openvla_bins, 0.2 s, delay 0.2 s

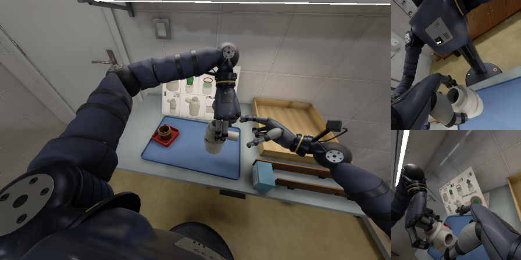R 178 3 450, -97 12 22, 6 -74 67, 96, tips 15 -12 123, 24 106 124, 6 106 125, -10 40 66, -21 40 60. L 77 -5 454, -1 67 74, -3 -74 67, 63, tips 15 -8 125, 24 -87 125, 6 -85 125, -10 -43 56, -22 -42 51. Camera 536, 0 -68 -74

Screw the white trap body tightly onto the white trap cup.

128 128 128 128 128 128 255 128 128 128 128 128 128 128 128 128 128 128 128 128 128 128 98 116 140 128 125 125 128 128 128 128 128 128 128 128 128 128 128 128 128 128 128 128
